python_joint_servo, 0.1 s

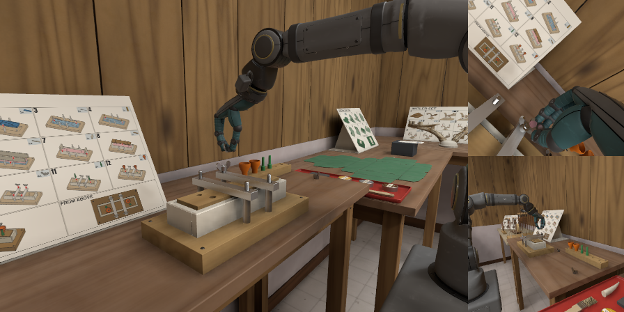R joints 83 -29 88 93 26 52 5, 494 175 152, 0 0 -100, 100 0 0, 8, tips 13 27 104, 20 47 106, 6 48 105. Torso joints 416. Base. Camera 90 598 238, 66 -72 -18, -74 -67 -1
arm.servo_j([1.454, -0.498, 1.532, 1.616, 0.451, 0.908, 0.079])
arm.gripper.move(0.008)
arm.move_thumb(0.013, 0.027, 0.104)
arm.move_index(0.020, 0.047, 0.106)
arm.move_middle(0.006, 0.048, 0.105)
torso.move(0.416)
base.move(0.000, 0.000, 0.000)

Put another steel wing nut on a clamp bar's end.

arm.servo_j([1.572, -0.618, 1.683, 1.461, 0.507, 0.962, 0.187])
arm.gripper.move(0.000)
arm.move_thumb(0.015, 0.038, 0.101)
arm.move_index(0.019, 0.041, 0.104)
arm.move_middle(0.005, 0.043, 0.103)
